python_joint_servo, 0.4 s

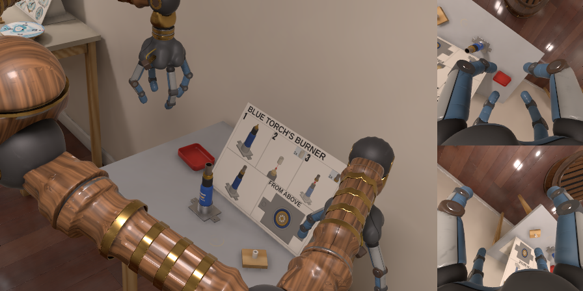R joints 74 75 -85 101 76 -98 -65, 635 -508 266, 0 0 -100, 0 100 0, 195, tips 0 -110 179, 109 0 179, 0 109 179, -109 0 179. L joints 47 90 -87 114 91 -93 56, 618 176 350, 0 1 -100, -98 19 1, 84, tips 0 52 179, 52 0 179, 0 -52 179, -52 0 179. Torso joints 488. Base. Camera -116 -928 1107, 54 62 -57, 78 -61 8
right.servo_j([1.285, 1.314, -1.476, 1.756, 1.332, -1.707, -1.129])
right.gripper.move(0.195)
right.move_thumb(0.000, -0.110, 0.179)
right.move_index(0.109, 0.000, 0.179)
right.move_middle(0.000, 0.109, 0.179)
right.move_ring(-0.109, 0.000, 0.179)
left.servo_j([0.822, 1.563, -1.518, 1.994, 1.583, -1.626, 0.984])
left.gripper.move(0.084)
left.move_thumb(0.000, 0.052, 0.179)
left.move_index(0.052, 0.000, 0.179)
left.move_middle(0.000, -0.052, 0.179)
left.move_ring(-0.052, 0.000, 0.179)
torso.move(0.488)
base.move(0.000, 0.000, 0.000)

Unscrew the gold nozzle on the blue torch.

left.servo_j([0.700, 1.532, -1.543, 1.928, 1.534, -1.608, 0.732])
